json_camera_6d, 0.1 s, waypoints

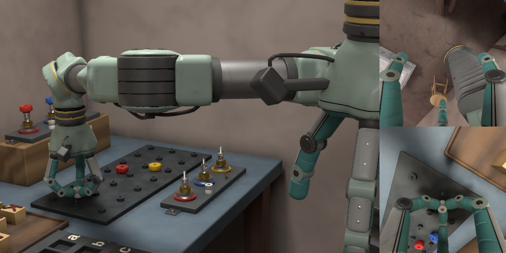R -222 135 1150, 3 96 28, -87 -12 48, 10, tips 0 -13 132, 11 6 132, -11 7 132. L 152 74 487, 3 96 28, -59 -21 78, 142, tips 0 82 147, 71 -41 147, -71 -41 147. Base. Camera 468, -2 -96 -28
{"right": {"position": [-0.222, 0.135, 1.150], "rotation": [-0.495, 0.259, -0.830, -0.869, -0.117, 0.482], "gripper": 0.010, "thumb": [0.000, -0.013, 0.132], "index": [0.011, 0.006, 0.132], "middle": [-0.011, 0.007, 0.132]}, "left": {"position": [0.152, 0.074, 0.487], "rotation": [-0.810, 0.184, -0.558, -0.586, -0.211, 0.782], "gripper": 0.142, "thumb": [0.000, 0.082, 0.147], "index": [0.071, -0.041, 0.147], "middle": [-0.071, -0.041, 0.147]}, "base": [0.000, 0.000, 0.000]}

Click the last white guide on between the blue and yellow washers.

{"right": {"position": [-0.220, 0.108, 1.142], "rotation": [-0.493, 0.256, -0.832, -0.870, -0.120, 0.478], "gripper": 0.000, "thumb": [0.000, 0.002, 0.120], "index": [-0.010, -0.006, 0.112], "middle": [0.010, -0.005, 0.112]}, "left": {"position": [0.152, 0.074, 0.487], "rotation": [-0.809, 0.184, -0.558, -0.587, -0.213, 0.781], "gripper": 0.142, "thumb": [0.000, 0.082, 0.147], "index": [0.071, -0.041, 0.147], "middle": [-0.071, -0.041, 0.147]}, "base": [0.000, 0.000, 0.000]}
